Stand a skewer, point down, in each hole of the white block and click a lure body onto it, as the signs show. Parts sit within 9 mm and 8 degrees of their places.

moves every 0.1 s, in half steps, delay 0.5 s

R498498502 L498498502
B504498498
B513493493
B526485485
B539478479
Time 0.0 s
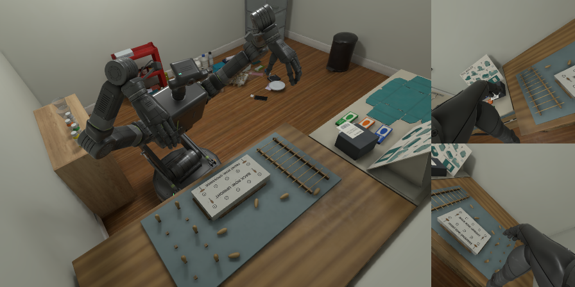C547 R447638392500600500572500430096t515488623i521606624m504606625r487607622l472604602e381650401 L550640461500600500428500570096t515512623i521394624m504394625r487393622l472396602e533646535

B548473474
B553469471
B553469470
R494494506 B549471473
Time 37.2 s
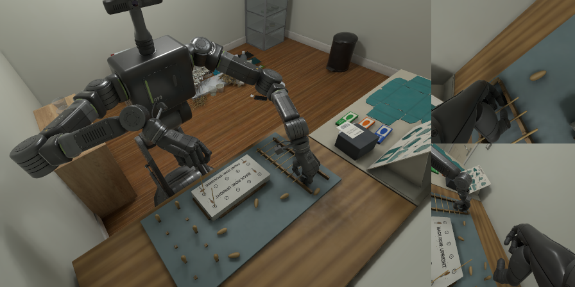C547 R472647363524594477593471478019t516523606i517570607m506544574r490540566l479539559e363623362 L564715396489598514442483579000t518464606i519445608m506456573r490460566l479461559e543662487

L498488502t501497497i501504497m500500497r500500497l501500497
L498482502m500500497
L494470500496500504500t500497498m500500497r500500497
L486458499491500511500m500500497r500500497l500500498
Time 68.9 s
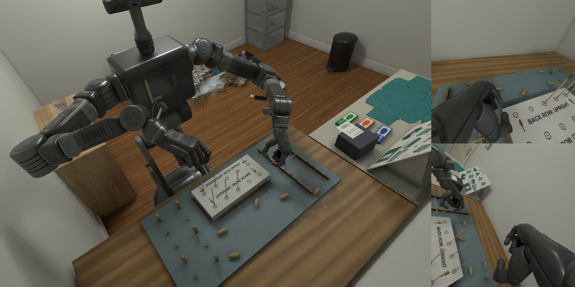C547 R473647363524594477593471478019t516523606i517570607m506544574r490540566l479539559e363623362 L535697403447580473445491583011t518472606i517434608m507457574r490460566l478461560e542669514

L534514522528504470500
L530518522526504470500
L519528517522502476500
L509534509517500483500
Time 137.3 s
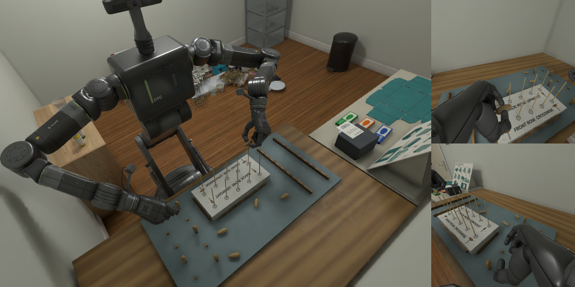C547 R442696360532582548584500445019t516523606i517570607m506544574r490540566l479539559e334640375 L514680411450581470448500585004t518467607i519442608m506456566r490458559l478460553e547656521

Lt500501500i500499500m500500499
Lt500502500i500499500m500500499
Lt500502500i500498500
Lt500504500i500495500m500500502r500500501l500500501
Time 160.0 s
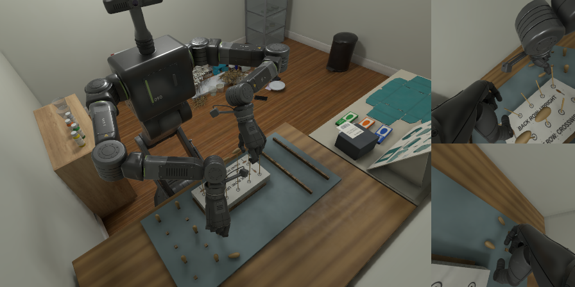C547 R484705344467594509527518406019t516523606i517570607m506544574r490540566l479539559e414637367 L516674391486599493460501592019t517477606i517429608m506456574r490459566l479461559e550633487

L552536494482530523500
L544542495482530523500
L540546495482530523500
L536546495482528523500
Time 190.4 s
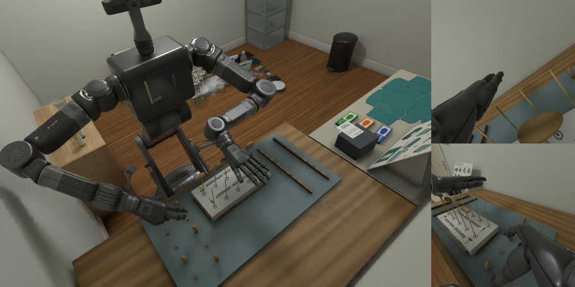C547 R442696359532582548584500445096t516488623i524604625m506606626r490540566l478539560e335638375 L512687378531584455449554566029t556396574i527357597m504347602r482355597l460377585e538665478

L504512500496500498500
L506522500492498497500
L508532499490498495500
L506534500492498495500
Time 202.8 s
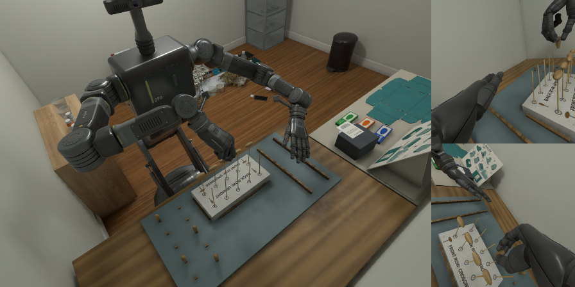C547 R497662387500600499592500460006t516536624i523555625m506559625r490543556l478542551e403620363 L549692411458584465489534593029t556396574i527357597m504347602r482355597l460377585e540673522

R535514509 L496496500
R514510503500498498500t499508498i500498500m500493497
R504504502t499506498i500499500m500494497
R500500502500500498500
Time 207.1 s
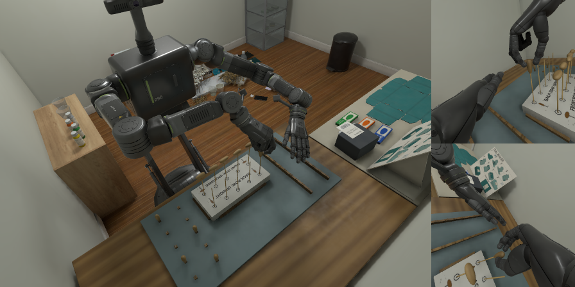C547 R525671398501600495594497466027t515526624i524566625m506569626r490542558l478541553e428624375 L549692412458584464489534593029t556396574i527357597m504347602r482355597l460377585e540673522

R414500428502506500500r500500502
R408510423502506500500r500500502l500500502
R408512425502508502500
R410510426502508502500
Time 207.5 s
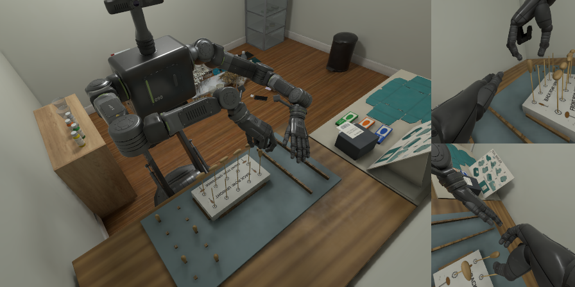C547 R520665394501600495593497464040t515519624i524574625m506575625r490541562l478540556e424621372 L549692412458584464489534593029t556396574i527357597m504347602r482355597l460377585e540673522

R410510424502508502500r500499501l501499501
R410514422502508500500
R410518424502508500500
R414530428502508500500
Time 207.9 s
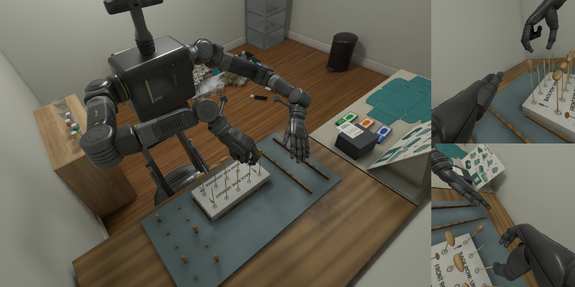C547 R503666380501600496592497460040t515519624i524574625m506575626r490541565l478540559e405622364 L549692411458584464489534593029t556396574i527357597m504347602r482355597l460377585e540673522

R417546432502508502500
R425562437502508502500
R432574443502510500500
R438582448502510500500
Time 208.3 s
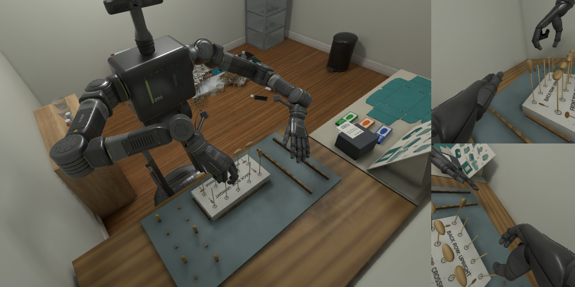C547 R485669364501600497589498455040t515519624i524574625m506575626r490540566l479539560e385625360 L549692412458584464489534593029t556396574i527357597m504347602r482355597l460377585e540673522

R444582454502508500500
R462572469500506500500
R479556486
R494534496
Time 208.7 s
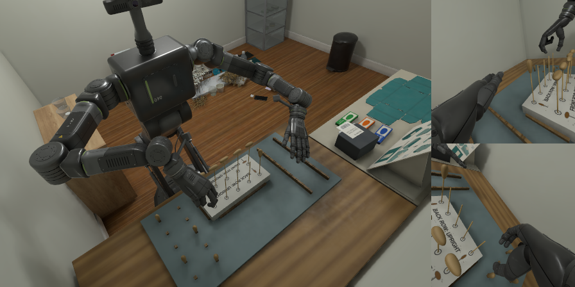C547 R470681351500600499586499449040t515519624i524574625m506575626r490540566l479539560e369632361 L549692412458584464489534593029t556396574i527357597m504347602r482355597l460377585e540673522

R496518498
R498506500
hold
hold
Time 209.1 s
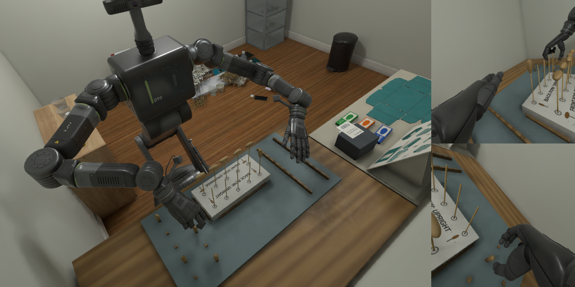C547 R462696345500600500584500446040t515519624i524574625m506575626r490540566l479539560e363638362 L549692411458584465489534593029t556396574i527357597m504347602r482355597l460377585e540673522

hold
hold
hold
R500496504e504494500
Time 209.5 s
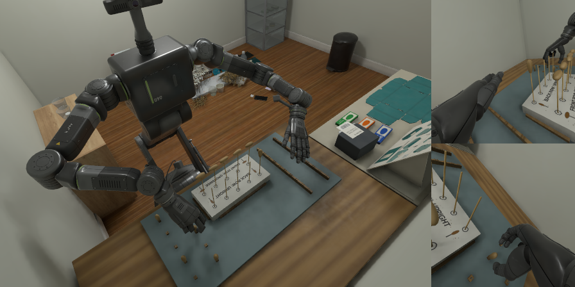C547 R462699344500600500584500446040t515519624i524574625m506575626r490540566l479539560e363639362 L549692411458584465489534593029t556396574i527357597m504347602r482355597l460377585e540673522

Re506494500
hold
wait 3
R500516500t500505500i500496500m500495500
R500532498500502500500
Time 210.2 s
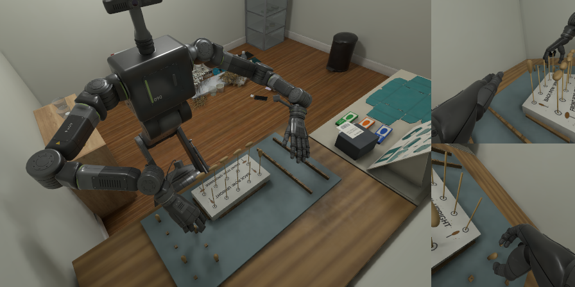C547 R462699344500600500584500446040t515519624i524574625m506575626r490540566l479539560e363638362 L549692411458584464489534593029t556396574i527357597m504347602r482355597l460377585e539672522

R498540500t500505500i500496500m500495500
R498530500500500500500t500504500i500496500m500495500
R498518502t500504500i500496500m500495500
Rt499500500i500501500m500499500
Rt500505499i500499500m500497499r500500499l500500499
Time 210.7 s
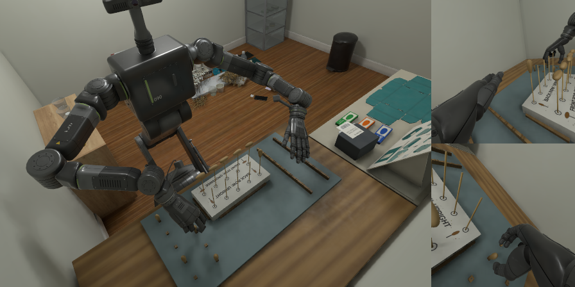C547 R462701344500600500584500446036t515521624i524572625m506572626r490540566l479539560e364640362 L549692412458584464489534593029t556396574i527357597m504347602r482355597l460377585e539672522

Rt500502500m500499500r500501500l500501500
Rt500503499i500499500m500498499
Rt500500501i500499500m500499500r500500501
Rt500503500i500496500m500495500
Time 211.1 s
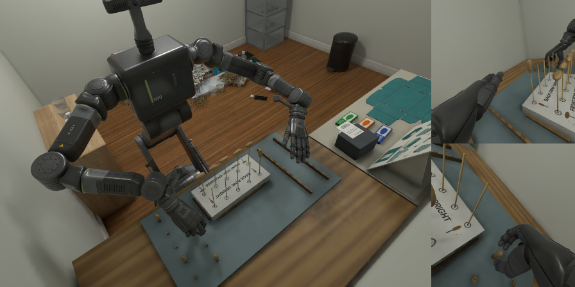C547 R462707344500600500584500445025t515526624i524567625m506566626r490540566l479539560e364642363 L549692411458584465489534593029t556396574i527357597m504347602r482355597l460377585e539672522

Rm500496500l500499500
Rt500505500i500496500m500496500
Ri500496500m500495500
Rt500504500i500496500
Rt500499500i500496500m501500500
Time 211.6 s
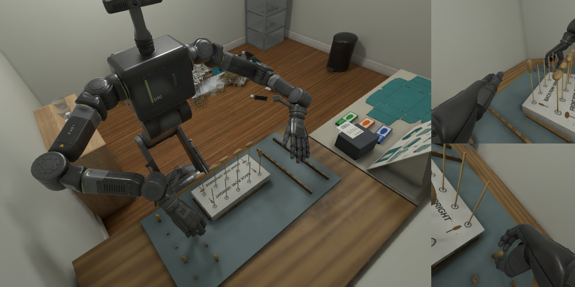C547 R462707344500600500584500445022t515529624i524566625m506564625r490540566l479540560e364642363 L549692412458584465489534593029t556396574i527357597m504347602r482355597l460377585e539672522

Ri500496500m500501500
Ri500496500
Ri500495500
Rt500501500i500495500
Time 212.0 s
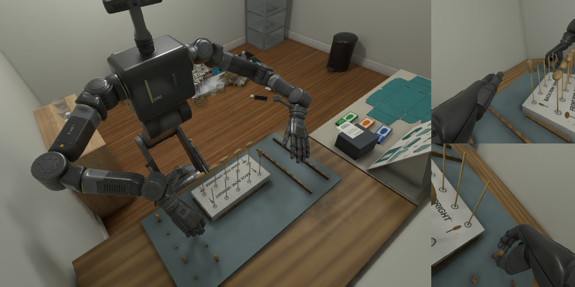C547 R462707344500600500584500445012t515533625i524561625m506559625r490540566l478539560e364642363 L549692411458584465489534593029t556396574i527357597m504347602r482355597l460377585e539672522

Ri500498500m500499500
Rt500506499i499499499m500497499r500500499l500501499
Rt501508498i499499499r500500497l501500497
R498494502
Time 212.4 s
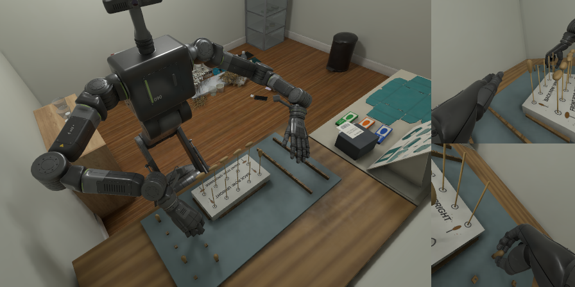C547 R462707344500600500584500445011t515532625i524557625m506559625r490540566l478539560e364642363 L549692411458584465489534593029t556396574i527357597m504347602r482355597l460377585e539672522

R498486502i499497499m500497499r500500497l501500497
R500468504t500507498i499496498m500496498r500500497l501500497
R507448508t500508498i499495498r500500497
R519430519500498500500r500500497l500500498
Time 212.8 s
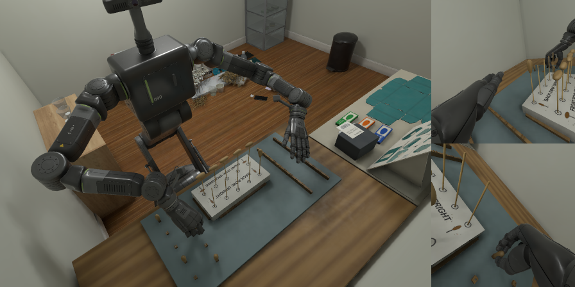C547 R462707344500600500584500445009t515533625i524555625m506558625r490540566l478539559e364642363 L549692411458584465489534593029t556396574i527357597m504347602r482355597l460377585e539672522

R539420533500494500500r500500497l500500498
R551416544500492500500l500501498
R556414548500492500500
R554414548500494500500r499501498l500501499e554458492
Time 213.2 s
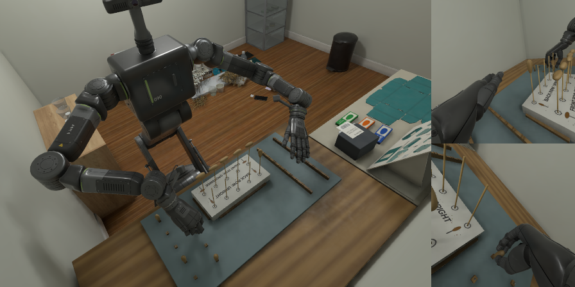C547 R462703344500600500584500445008t515534624i523555625m506558625r490540562l479539555e364640362 L549692411458584465489534593029t556396574i527357597m504347602r482355597l460377585e539672522

R554414548500494500500
R556418550500494500500
R560422552500492500500t501508497r500501499l500501499
R566436557500492500500
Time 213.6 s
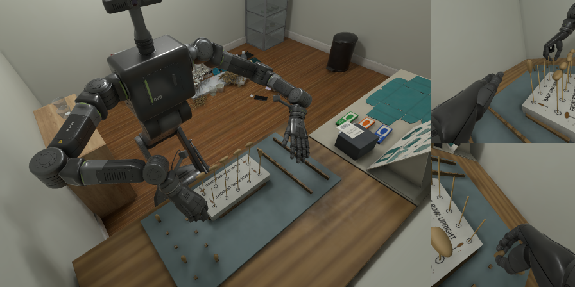C547 R470687351500600500586500449008t515534624i524555625m506558625r491540559l479540553e371634361 L549692412458584465489534593029t556396574i527357597m504347602r482355597l460377585e539672522

R571450563500490500500
R577468568498490498500t501508498r500502499l500501499
R579486570498490498500
R579500570500490498500
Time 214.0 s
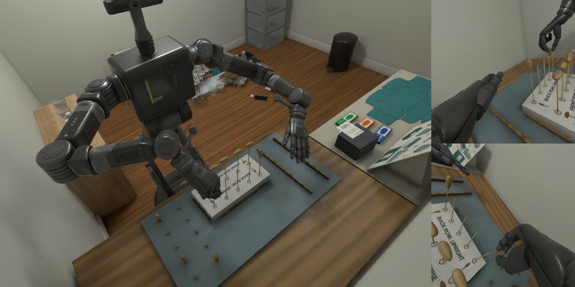C547 R482671361500600500588500452008t515534624i524555625m506558625r490541557l479540552e384625360 L549692412458584464489534593029t556396574i527357597m504347602r482355597l460377585e540673522

R579506568500490500500t501509497m500496498
R567512559500492500500
R543516541500494498500
R522516520500496498500m500495498
